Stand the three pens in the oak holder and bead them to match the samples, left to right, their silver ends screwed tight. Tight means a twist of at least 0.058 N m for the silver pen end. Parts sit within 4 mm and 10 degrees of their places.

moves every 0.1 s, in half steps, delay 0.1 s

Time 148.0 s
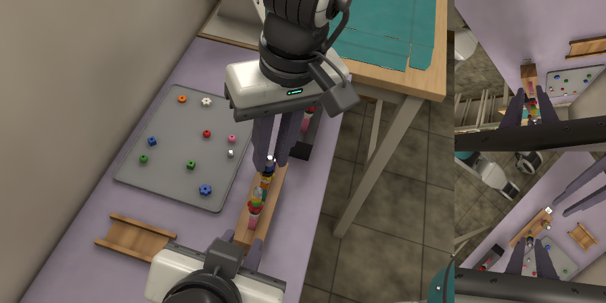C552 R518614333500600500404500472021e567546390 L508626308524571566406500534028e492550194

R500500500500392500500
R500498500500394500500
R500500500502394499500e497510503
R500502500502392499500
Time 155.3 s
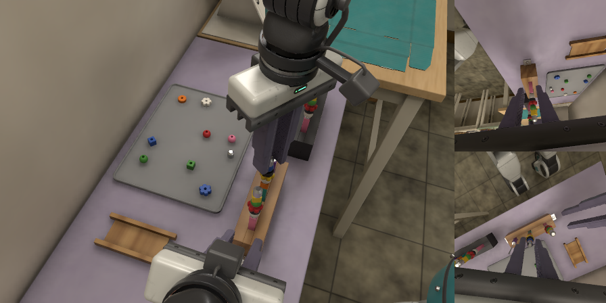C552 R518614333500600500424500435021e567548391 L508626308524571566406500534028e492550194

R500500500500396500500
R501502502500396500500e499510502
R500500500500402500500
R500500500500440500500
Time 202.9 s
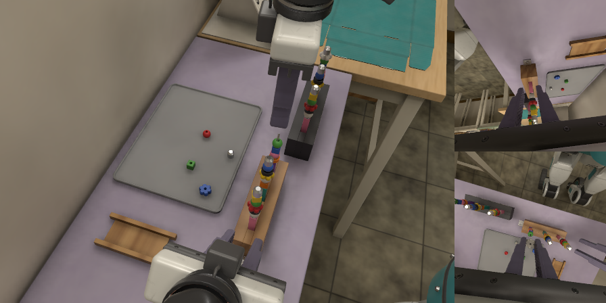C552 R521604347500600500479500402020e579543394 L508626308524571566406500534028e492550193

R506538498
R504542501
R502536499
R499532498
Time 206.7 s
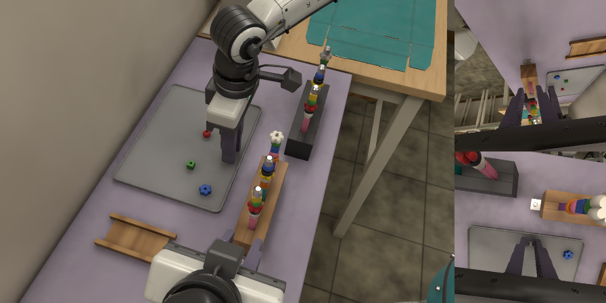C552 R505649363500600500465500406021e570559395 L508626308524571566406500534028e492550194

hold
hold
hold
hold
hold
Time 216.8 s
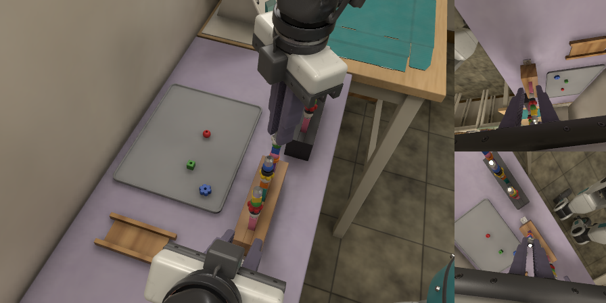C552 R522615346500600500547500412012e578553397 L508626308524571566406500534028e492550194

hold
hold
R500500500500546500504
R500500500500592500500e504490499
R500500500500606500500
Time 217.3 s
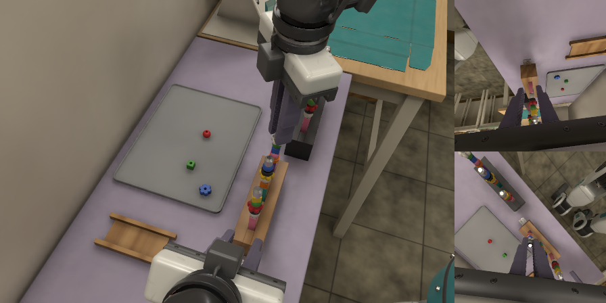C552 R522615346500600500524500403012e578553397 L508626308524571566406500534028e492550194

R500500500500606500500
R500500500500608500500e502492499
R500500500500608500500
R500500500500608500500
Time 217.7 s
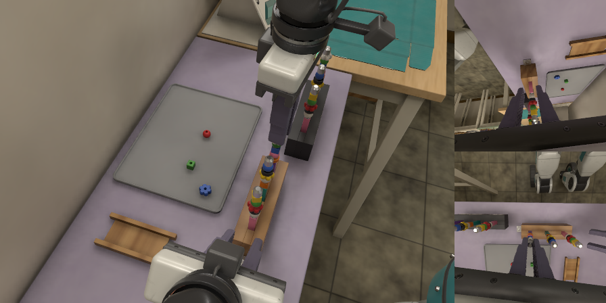C552 R522615346500600500454500411012e578551396 L508626308524571566406500534028e492550193

R502500501500608500500e506490498
R502500501500608500500
R500500500500606500500
R500500500500606500500e501488498
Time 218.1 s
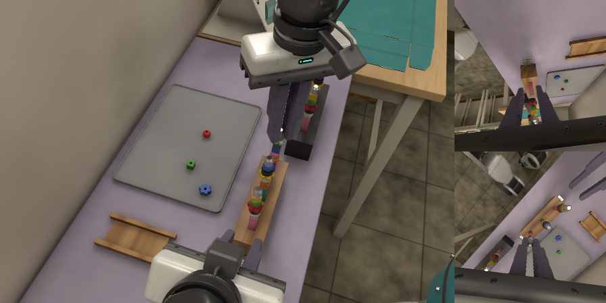C552 R522615346500600500401500483012e579549396 L508626308524571566406500534028e492550193

R500500500500608500500
R500500500500608500500
R500500500500608500500e501492498
R500500500500608500500
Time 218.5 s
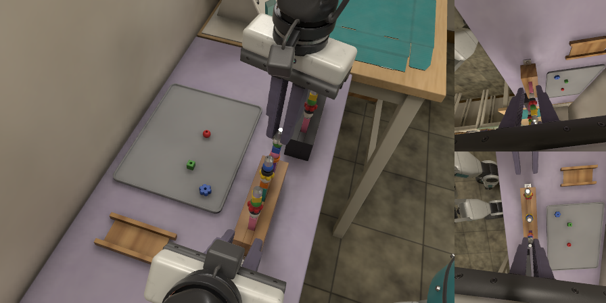C552 R522615346500600500421500561012e579547396 L508626308524571566406500534028e492550194

R502500499500606500500e503486495
R502500499500606500500
R500500500500608500500
R500500500500608500500
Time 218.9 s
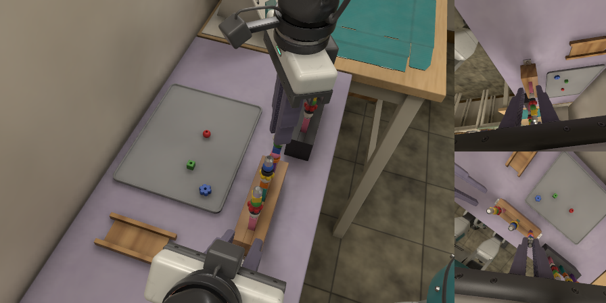C552 R522615346500600500490500600012e580545395 L508626308524571566406500534028e492550194

R500500500500608500500e500484494
R500500500500608500500
R500498500500606500500
R500500500500606500500e501486496
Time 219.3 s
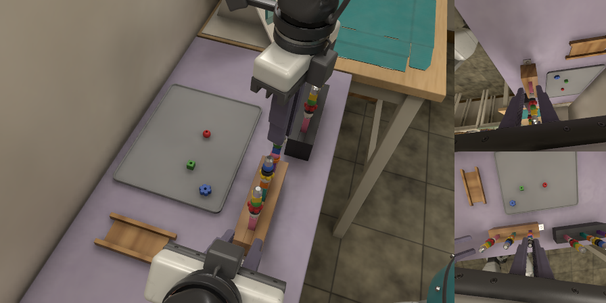C552 R522615346500600500567500575012e580542394 L508626308524571566406500534028e492550193

R500500500500608500500
R502500499500608500500
R500500500499608498500e502484493
R500500500499608498500
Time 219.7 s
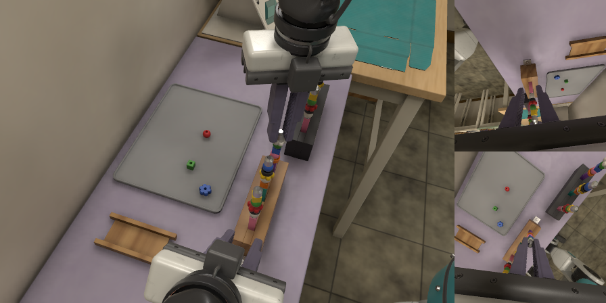C552 R522615346499600500600501502012e581540394 L508626308524571566406501534028e492550194

R500498500500600500515
R502498499500560500509
R502500501499520498500
hold
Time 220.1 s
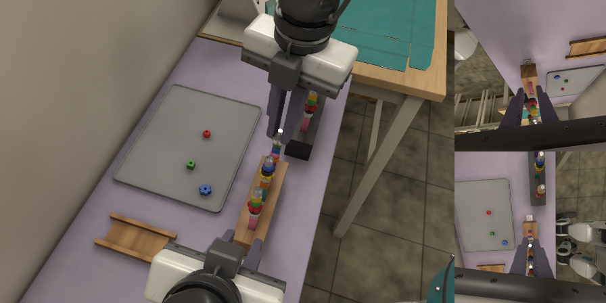C552 R523614346500600500585500447022e581537392 L509626308524571566406500534028e492550193

R500500500500492500500
R500500500500456500500
R500500500500416500500e496506501
R498500501500398500500
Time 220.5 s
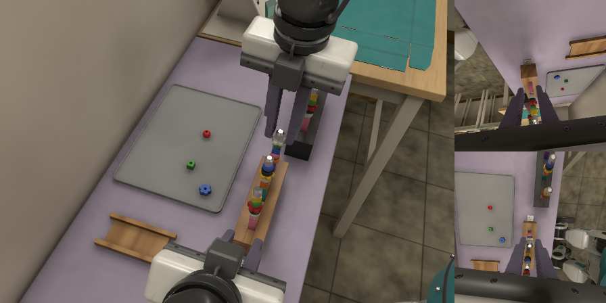C552 R523615346500600500595500468021e581538393 L508626308524571566406500534028e492550193

R498500501500394500500
R500500500500394500500
R500500500500396500500e499508502
R500500500500396500500
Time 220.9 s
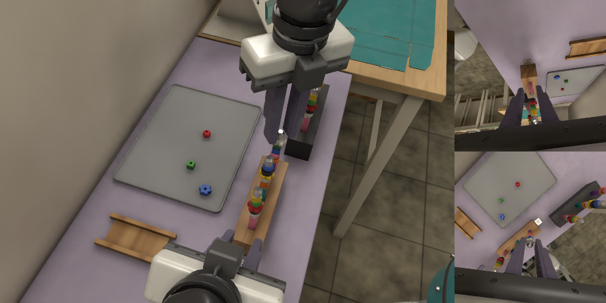C552 R522614346500600500589500546021e580541394 L508626308524571566406500534028e492550193

R500500500500394500500
R500500500500394500500
R500500500500396500500e499508502
R500500500500396500500
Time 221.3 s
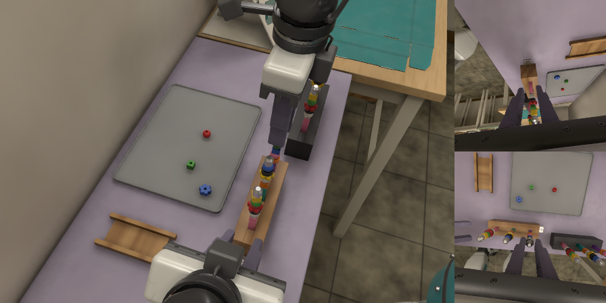C552 R522614346500600500538500593021e580544394 L508626308524571566406500534028e492550194

R500500500500394500500
R500502500500394500500e499508502
R500500500500396500500
R500500500500396500500
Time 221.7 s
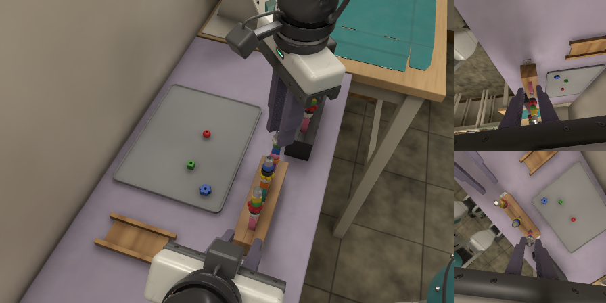C552 R522615346500600500460500591021e580545395 L508626308524571566406500534028e492550193

R500500500500394500500e499508502
R500500500499394498500
R500500500499396498500
R500500500500396500500e498508501
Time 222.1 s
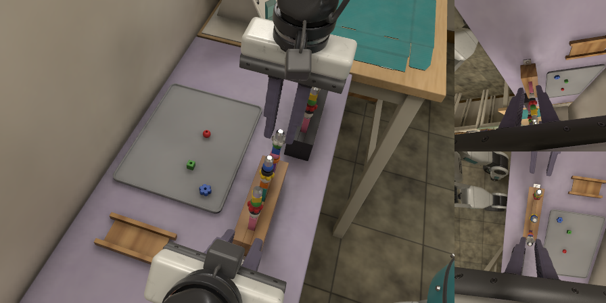C552 R522614346500600500403500525021e579547396 L508626308524571566406500534028e492550194

R500500500500394500500
R500500500500394500500
R500500500500396500500e498506501
R500500500500396500500
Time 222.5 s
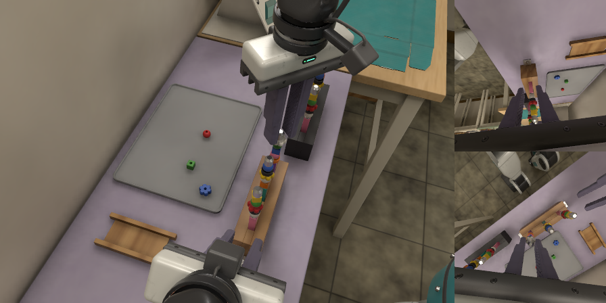C552 R522615346500600500415500447021e579550396 L508626308524571566406500534028e492550194

R500500500500394500500
R500500500502394499500e496502499
R500500500502402499500
R499500498500440500500
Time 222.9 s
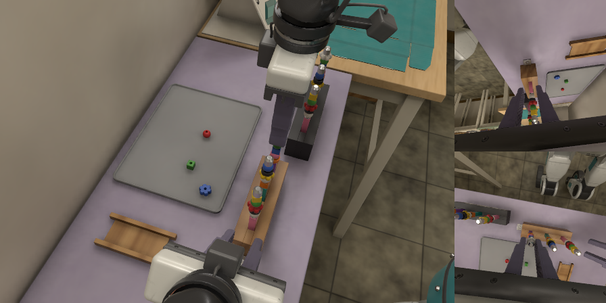C552 R522614346500600500479500402021e578551396 L508626308524571566406500534028e492550194

R500500500500480500500
hold
R500500500500500500486
hold
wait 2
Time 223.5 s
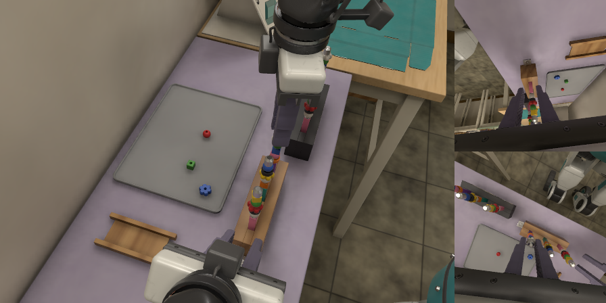C552 R522614346500600500497500400021e578552397 L508626308524571566406500534028e492550194

hold
hold
hold
hold
R500500500500546500500
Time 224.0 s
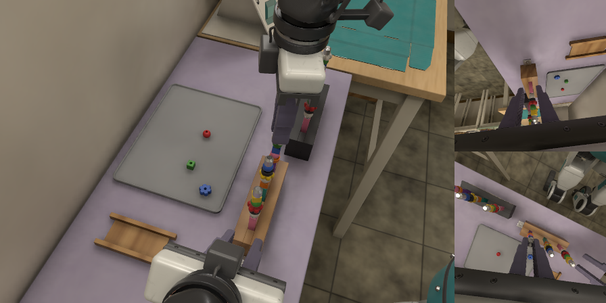C552 R522614346500600500496500400012e578552397 L508626308524571566406500534028e492550194

R500500500500590500500
R500500500500604500500e501490498
R500500500500604500500
R500500500500604500500
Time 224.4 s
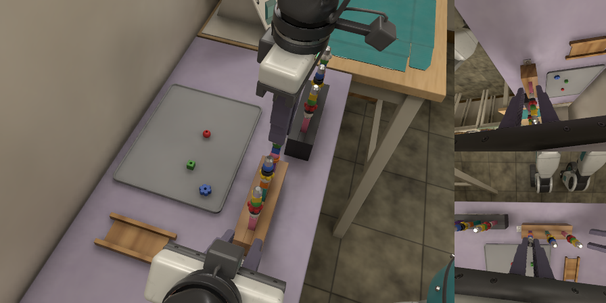C552 R522615346500600500445500416012e578551396 L508626308524571566406500534028e492550194

R500500500500606500500e504488499
R502500499500606500500
R502500499500604500500
R501500502500604500500e504490499
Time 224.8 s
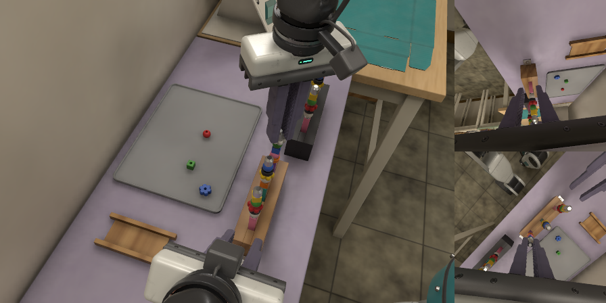C552 R522615346500600500402500481012e579549396 L508626308524571566406500534028e492550193

R501500502500606500500
R500500500500606500500
R500500500500604500500e501490498
R500500500500604500500
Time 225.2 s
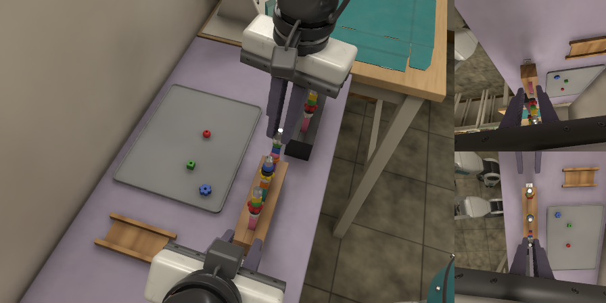C552 R522615346500600500418500558012e579547396 L508626308524571566406500534028e492550193

R502500499500606500500
R502500499500606500500e503488497
R500500500500606500500
R500500500500604500500
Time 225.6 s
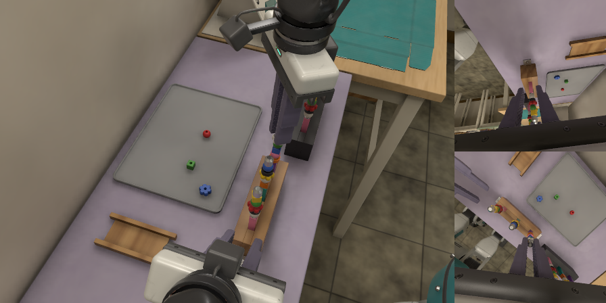C552 R523615346500600500485500599012e580545395 L508626308524571566406501534028e492550194

R500500500500604500500e503486495
R500500500500606500500
R500500500500606500500
R500500500500604500500
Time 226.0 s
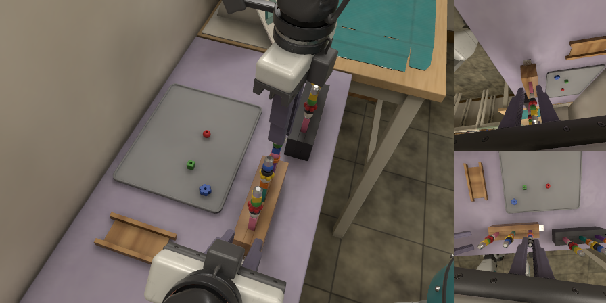C552 R522615346500600500561500579012e580542394 L509626308524571566406500534028e492550194

R500500500500604500500e500482492
R500500500500606500500
R502500499500606500500
R502500499499604498500
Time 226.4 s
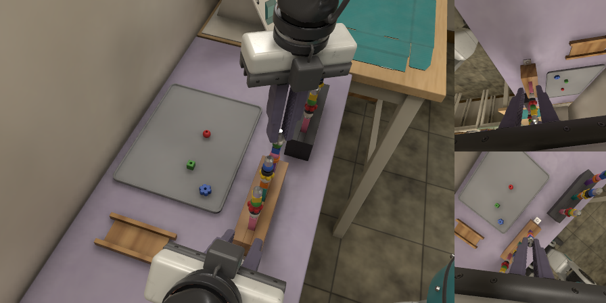C552 R522615346499600500599501511012e581540393 L508626308524571566406500534028e492550194

R500500500499598498515e500482492
R500500500499562498509
hold
hold
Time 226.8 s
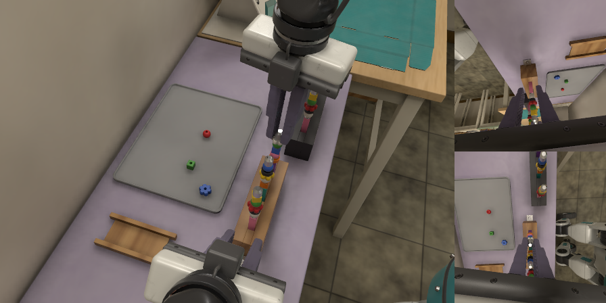C552 R522615346500600500585500447012e581537392 L508626308524571566406500534028e492550194

hold
hold
R500498500500492500500
R500500500500456500500
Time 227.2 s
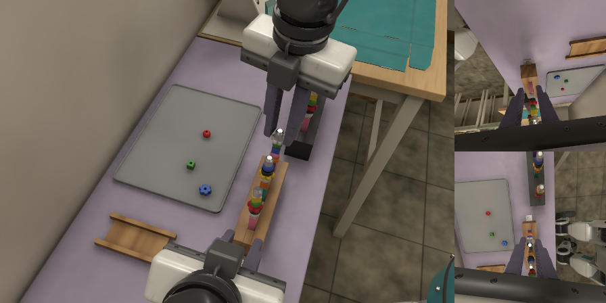C552 R522615346500600500585500447021e581537392 L508626308524571566406500534028e492550194

R500500500500416500500
R500500500500398500500
R501500502500396500500e499510504
R500500500500394500500
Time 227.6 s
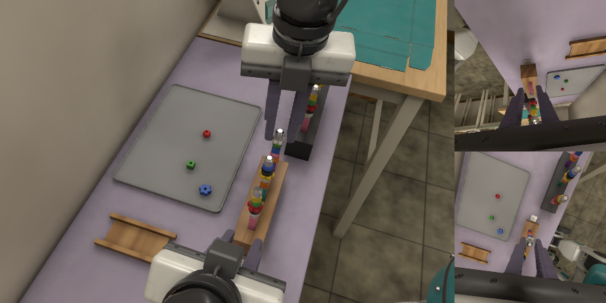C552 R522614346500600500600500497021e581540393 L508626308524571566406500534028e492550193

R500500500500394500500
R500500500500396500500
R500500500500396500500e499508502
R500500500500394500500
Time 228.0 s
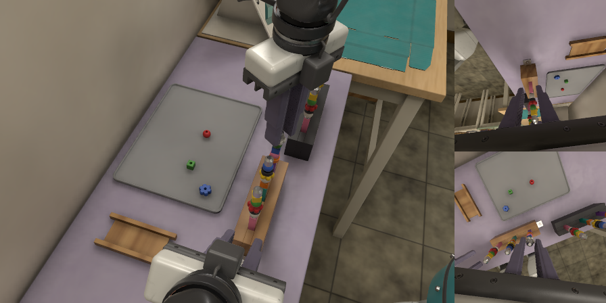C552 R523614346501600500571500570021e580542394 L508626308524571566406500534028e492550194

R500500500500394500500
R500500500500396500500e502510506
R500500500500396500500
R500500500500394500500
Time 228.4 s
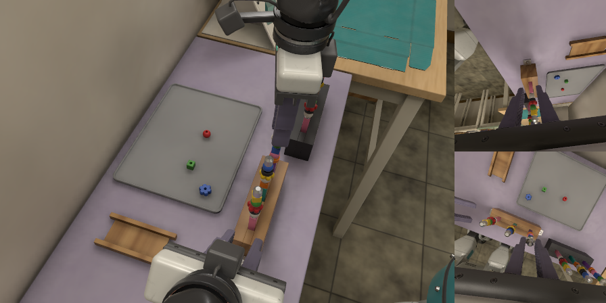C552 R523614346500600500499500600021e580544395 L508626308524571566406500534028e492550194

R500502500500394500500e501506502
R498500501500396500500
R500500500499396498500
R500500500499394498500
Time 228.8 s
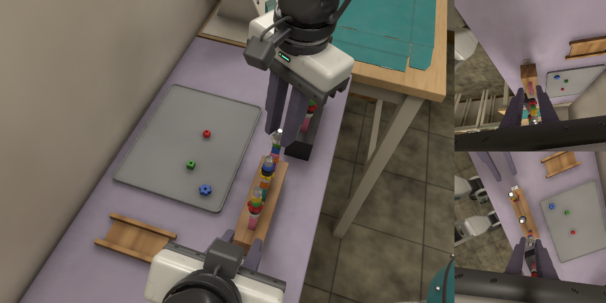C552 R522614346500600500427499568021e579546395 L508626308524571566406500534028e492550194

R500500500500394500500e501506502
R500500500500396500500
R500500500500396500500
R500500500500394500500e501504502
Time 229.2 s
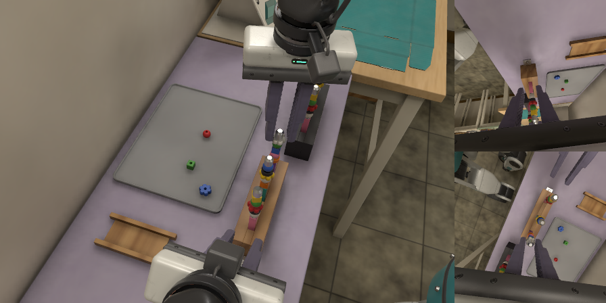C552 R522615346500600500400500505021e579549396 L508626308524571566406500534028e492550194

R500500500500394500500
R500500500500396500500
R500500500499396498500
R500500500502394499500
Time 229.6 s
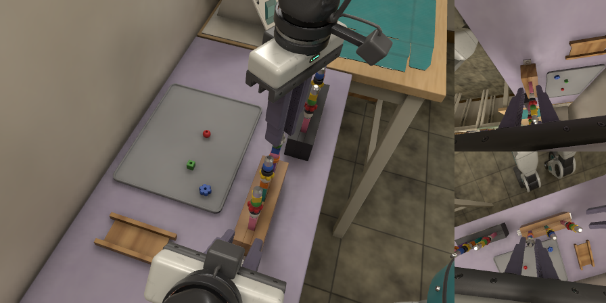C552 R522614346499600500434500424021e579551396 L508626308524571566406500534028e492550193

R500500500502402499500e498502501
R500500500500440500500
R500500500500480500500
R500500500
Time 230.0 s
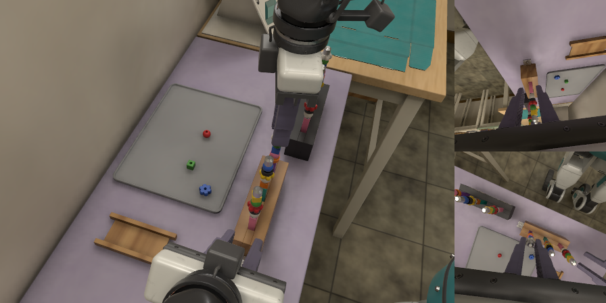C552 R522614346500600500495500400021e578552397 L508626308524571566406500534028e492550194

R500500500500500500486
hold
hold
hold
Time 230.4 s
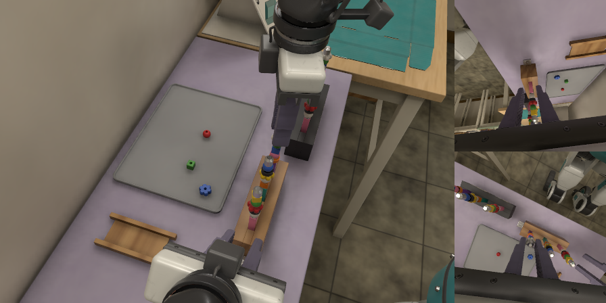C552 R522614346500600500496500400013e578552397 L508626308524571566406500534028e492550194

hold
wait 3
R500500500500544500500
R500500500500590500500
R500500500500604500500e501488498
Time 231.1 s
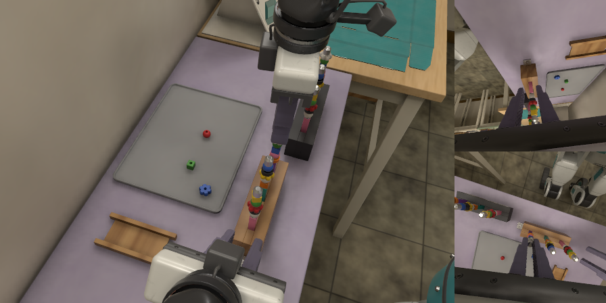C552 R522614346500600500473500404012e578552397 L508626308524571566406500534028e492550193

R500500500500604500500
R500500500500606500500
R500500500500606500500e501492498
R500500500500604500500
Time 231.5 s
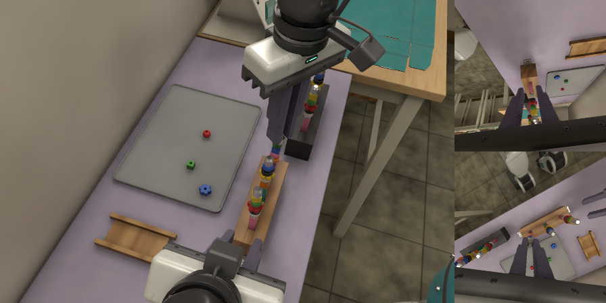C552 R522614346500600500412500453012e578550396 L508626308524571566406500534028e492550193

R500500500500604500500
R500500500500606500500e501488498
R500500500500606500500
R502500501500606500500
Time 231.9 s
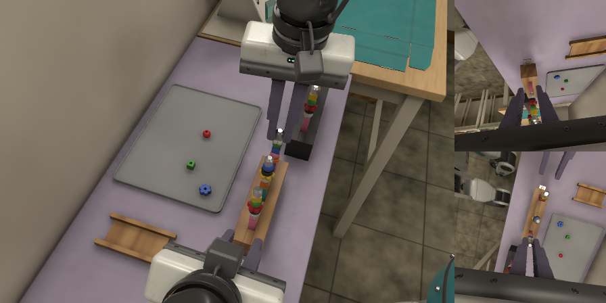C552 R522614346500600500405500531012e579548396 L508626308524571566406500534028e492550193

R502500499500604500500e503488497
R502500499500604500500
R500500500500606500500
R500500500500606500500
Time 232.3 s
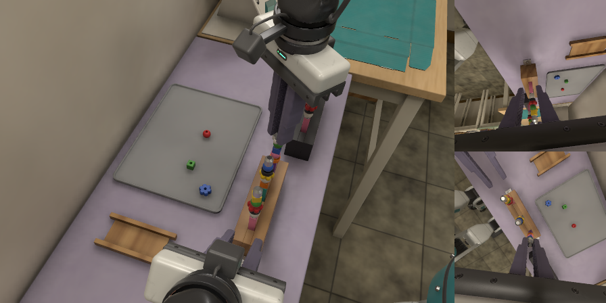C552 R522615346500600500456500590012e580546395 L508626308524571566406500534028e492550194

R500500500500606500500e503486497
R500500500500604500500
R500500500500604500500
R500500500500606500500e503486495
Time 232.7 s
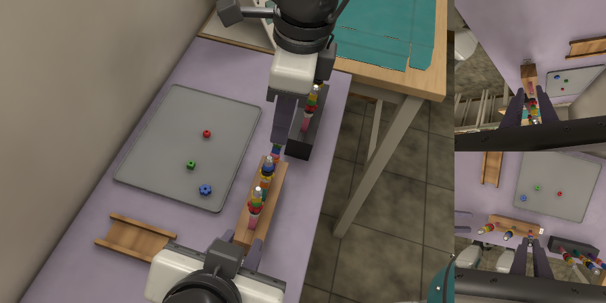C552 R522615346500600500534500594012e580544395 L508626308524571566406500534028e492550194

R500500500500606500500
R500500500500606500500
R500500500500606500500
R500500500500606500500e502482493
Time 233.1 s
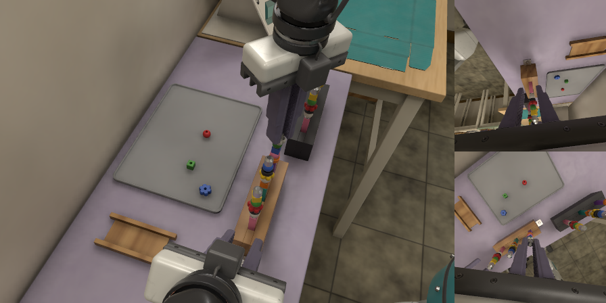C552 R522615346500600500591500540013e580541394 L508626308524571566406501534028e492550194

R502500499500606500500
R502500499500606500500
R500500500500598500500
R500500500499562498500
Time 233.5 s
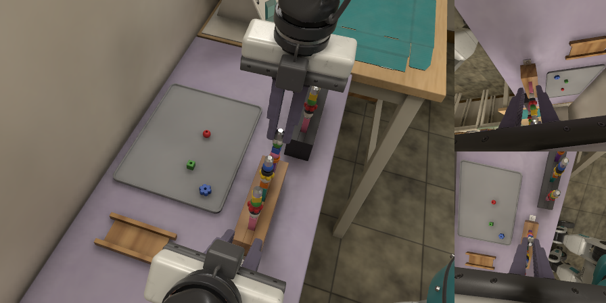C552 R522615346499600500593501463013e581539393 L508626308524571566406500534028e492550194

hold
hold
hold
R502500499500500500514
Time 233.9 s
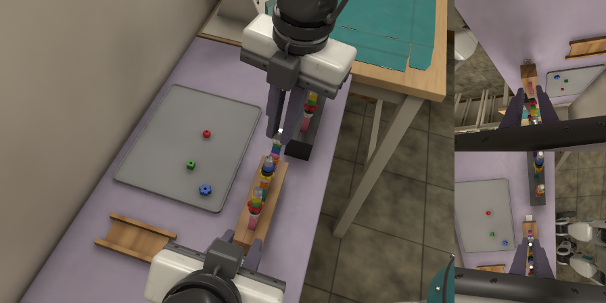C552 R522615346500600500585500447012e581538392 L508626308524571566406501534028e492550194

R502500499500502500509
hold
hold
R498492501
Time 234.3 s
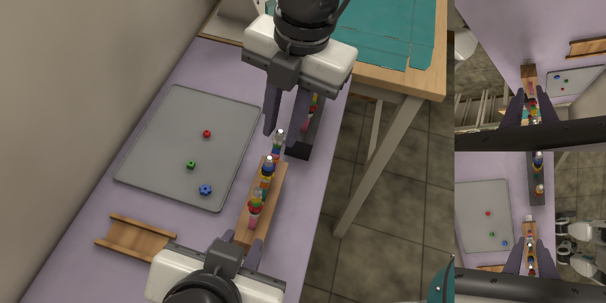C552 R523615346500600500584500446026e581538393 L509626308524571566406500534028e492550194

R498478501
R502456506500500500519e510482493
R506434515
R514430533
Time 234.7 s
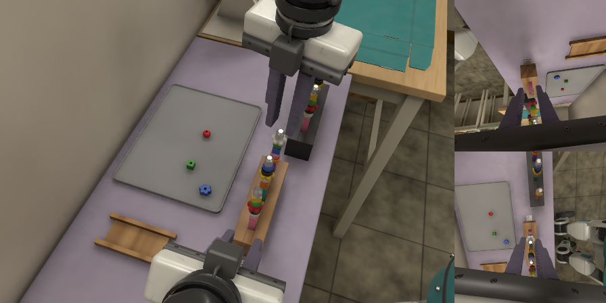C552 R523607347500600500584500446021e583536392 L508626308524571566406500534028e492550194

R520446557
R522466560
R517478545
R510488526
